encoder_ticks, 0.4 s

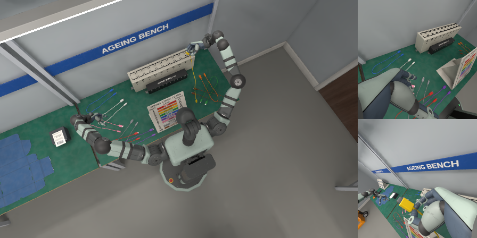R joints 142 44 53 60 32 -81 1, 522 -221 1423, -45 84 -31, 87 33 -37, 0, tips 14 29 91, 16 43 92, 5 38 53, -8 37 47. L joints 144 48 -8 70 -5 -78 -16, 454 418 1144, -54 -60 -59, -81 18 56, 60, tips 12 11 103, 13 -88 104, 5 -37 62, -8 -34 55. Torso joints 831. Base. Camera -123 177 2523, 26 -15 -95, -43 -90 2
3659,2552,2651,2730,2410,1121,2062,0,14,29,91,16,43,92,5,38,53,-8,37,47,3686,2592,1952,2843,1996,1159,1866,60,12,11,103,13,-88,104,5,-37,62,-8,-34,55,831,0,0,2048

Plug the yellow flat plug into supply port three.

3659,2550,2654,2731,2411,1125,2064,0,15,35,88,17,37,89,5,38,53,-8,37,47,3679,2595,1956,2834,1995,1154,1865,60,12,10,103,12,-89,104,5,-37,62,-8,-34,55,831,13,6,2068
